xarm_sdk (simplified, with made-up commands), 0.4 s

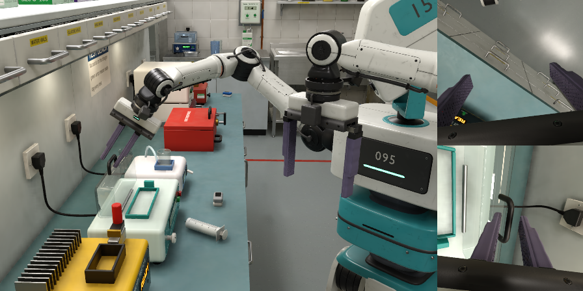R 495 -622 244, 39 -39 -83, 59 -59 55, 30. L 371 -28 334, 0 0 -100, 0 100 0, 128. Camera 1081 450 698, -64 -69 -33, -73 68 0
right.set_servo_cartesian([495.4, -622.4, 243.7, 146.3, -0.1, 45.0])
right.set_gripper_position(197)
left.set_servo_cartesian([371.5, -27.8, 334.5, 180.0, 0.0, 180.0])
left.set_gripper_position(850)

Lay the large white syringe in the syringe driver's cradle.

right.set_servo_cartesian([488.4, -615.2, 255.8, 146.3, -0.1, 45.3])
left.set_servo_cartesian([371.6, -28.0, 334.4, 180.0, 0.0, 180.0])
